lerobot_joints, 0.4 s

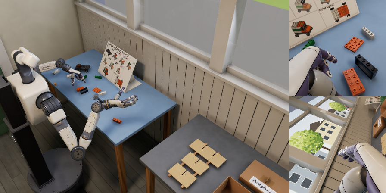R joints 1 28 22 137 -26 -52 140, 480 -470 367, 93 -1 36, -2 -100 1, 96, tips 15 -12 123, 21 106 124, 4 106 125, -13 107 122, -28 104 102. L joints 17 59 -21 115 77 -59 19, 481 228 56, -15 -43 -89, -94 33 0, 60, tips 15 4 125, 16 -97 126, 7 -44 74, -10 -40 66, -22 -39 60. Torso joints 579. Base. Camera -291 -1488 1410, 51 57 -65, 74 -67 -2
{"right_j1.pos": 1.3, "right_j2.pos": 27.6, "right_j3.pos": 21.7, "right_j4.pos": 137.0, "right_j5.pos": -26.4, "right_j6.pos": -52.5, "right_j7.pos": 140.5, "right_grip.pos": 100, "right_thumb_x.pos": 14.9, "right_thumb_y.pos": -12.0, "right_thumb_z.pos": 123.1, "right_index_x.pos": 21.1, "right_index_y.pos": 105.7, "right_index_z.pos": 124.2, "right_middle_x.pos": 3.9, "right_middle_y.pos": 106.3, "right_middle_z.pos": 125.3, "right_ring_x.pos": -12.5, "right_ring_y.pos": 106.7, "right_ring_z.pos": 121.6, "right_little_x.pos": -28.1, "right_little_y.pos": 104.4, "right_little_z.pos": 102.2, "left_j1.pos": 17.1, "left_j2.pos": 59.1, "left_j3.pos": -20.9, "left_j4.pos": 114.9, "left_j5.pos": 77.2, "left_j6.pos": -58.8, "left_j7.pos": 19.5, "left_grip.pos": 62, "left_thumb_x.pos": 15.2, "left_thumb_y.pos": 4.2, "left_thumb_z.pos": 124.6, "left_index_x.pos": 15.6, "left_index_y.pos": -97.2, "left_index_z.pos": 125.8, "left_middle_x.pos": 6.6, "left_middle_y.pos": -43.5, "left_middle_z.pos": 74.2, "left_ring_x.pos": -10.1, "left_ring_y.pos": -39.8, "left_ring_z.pos": 66.2, "left_little_x.pos": -21.5, "left_little_y.pos": -38.7, "left_little_z.pos": 59.7, "t1.pos": 578.7, "forward.pos": 0.0, "left.pos": 0.0, "turn_left.pos": 0.0}

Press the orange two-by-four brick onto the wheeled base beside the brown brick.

{"right_j1.pos": 1.3, "right_j2.pos": 27.7, "right_j3.pos": 21.7, "right_j4.pos": 137.0, "right_j5.pos": -26.3, "right_j6.pos": -52.4, "right_j7.pos": 140.5, "right_grip.pos": 100, "right_thumb_x.pos": 14.9, "right_thumb_y.pos": -12.0, "right_thumb_z.pos": 123.1, "right_index_x.pos": 21.1, "right_index_y.pos": 105.6, "right_index_z.pos": 124.3, "right_middle_x.pos": 3.9, "right_middle_y.pos": 106.3, "right_middle_z.pos": 125.3, "right_ring_x.pos": -12.6, "right_ring_y.pos": 106.7, "right_ring_z.pos": 121.6, "right_little_x.pos": -28.1, "right_little_y.pos": 104.3, "right_little_z.pos": 102.2, "left_j1.pos": 17.0, "left_j2.pos": 58.5, "left_j3.pos": -21.7, "left_j4.pos": 115.4, "left_j5.pos": 76.1, "left_j6.pos": -58.8, "left_j7.pos": 19.9, "left_grip.pos": 58, "left_thumb_x.pos": 15.2, "left_thumb_y.pos": 0.2, "left_thumb_z.pos": 124.6, "left_index_x.pos": 15.6, "left_index_y.pos": -93.2, "left_index_z.pos": 125.8, "left_middle_x.pos": 6.6, "left_middle_y.pos": -43.5, "left_middle_z.pos": 74.3, "left_ring_x.pos": -10.1, "left_ring_y.pos": -39.7, "left_ring_z.pos": 66.3, "left_little_x.pos": -21.3, "left_little_y.pos": -38.6, "left_little_z.pos": 59.7, "t1.pos": 578.6, "forward.pos": 0.0, "left.pos": 0.0, "turn_left.pos": 0.0}
